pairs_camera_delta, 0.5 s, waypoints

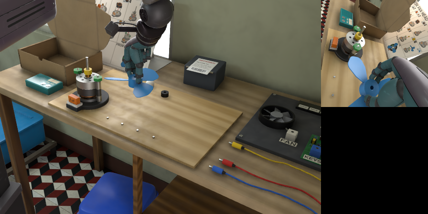R -72 -90 999, -1 87 49, -41 -46 79, 31, tips 15 21 124, 24 68 125, 6 67 126, -10 43 56, -22 42 51. Base. Camera 583, 3 -86 -51

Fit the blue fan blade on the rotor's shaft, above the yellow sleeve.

position x=-145 y=-100 z=+38 rotation rx=+1.0 ry=-25.6 rz=-14.8 grip=-14 thumb thumb_x=+1 thumb_y=+18 thumb_z=-4 index index_x=-1 index_y=-8 index_z=-2 middle middle_x=+0 middle_y=-10 middle_z=-3 ring ring_x=+0 ring_y=+0 ring_z=+0 little little_x=+0 little_y=+0 little_z=+0 | base forward=+0 left=+0 turn_left=+0.0
